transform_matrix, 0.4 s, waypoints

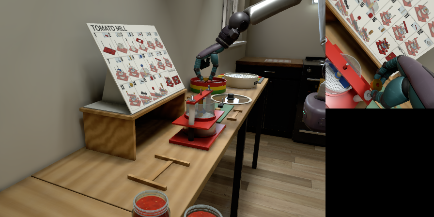R 519 108 217, 0 -1 -100, 94 33 0, 19, tips 15 29 124, 24 64 125, 6 61 125, -10 43 56, -22 42 51. Base. Camera 195 1102 395, 44 -85 -29, -89 -46 0
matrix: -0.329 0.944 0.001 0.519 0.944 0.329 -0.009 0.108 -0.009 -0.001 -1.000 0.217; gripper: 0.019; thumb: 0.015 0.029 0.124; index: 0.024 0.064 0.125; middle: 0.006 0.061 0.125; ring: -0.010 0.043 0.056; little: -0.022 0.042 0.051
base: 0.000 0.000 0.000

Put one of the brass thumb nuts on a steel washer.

matrix: -0.727 0.687 0.004 0.509 0.687 0.727 -0.003 0.236 -0.005 0.001 -1.000 0.226; gripper: 0.004; thumb: 0.016 0.046 0.119; index: 0.022 0.056 0.123; middle: 0.006 0.052 0.122; ring: -0.010 0.042 0.057; little: -0.021 0.042 0.051
